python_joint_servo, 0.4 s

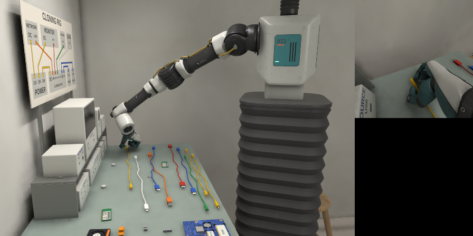R joints -30 63 33 -127 68 -14, -89 -755 13, -16 -49 -86, -95 31 0, 14, tips 17 26 106, 17 67 108, 6 43 75, -10 40 66, -21 39 60. Torso joints 446. Base. Camera 1164 -33 470, -92 -32 -21, -33 94 0
arm.servo_j([-0.523, 1.096, 0.579, -2.214, 1.190, -0.236])
arm.gripper.move(0.014)
arm.move_thumb(0.017, 0.026, 0.106)
arm.move_index(0.017, 0.067, 0.108)
arm.move_middle(0.006, 0.043, 0.075)
arm.move_ring(-0.010, 0.040, 0.066)
arm.move_little(-0.021, 0.039, 0.060)
torso.move(0.446)
base.move(0.000, 0.000, 0.000)

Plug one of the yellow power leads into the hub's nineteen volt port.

arm.servo_j([-0.386, 1.054, 0.433, -2.301, 1.180, -0.296])
arm.gripper.move(0.015)
arm.move_index(0.017, 0.068, 0.108)
